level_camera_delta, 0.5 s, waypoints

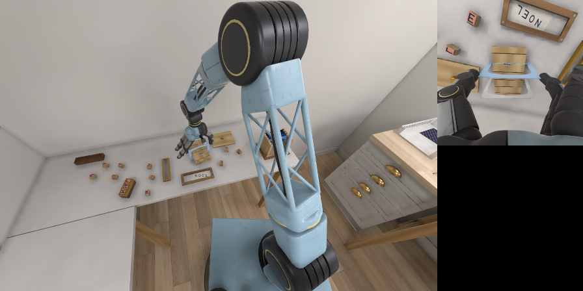R -115 713 571, 0 100 0, -90 0 -44, 128, tips 0 -78 176, 30 123 159, 0 73 178, -30 117 164. Camera 825, 0 78 63, 100 0 0

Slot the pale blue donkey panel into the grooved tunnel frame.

R502428499500500500497t500501500i500500500m500499500r500505495
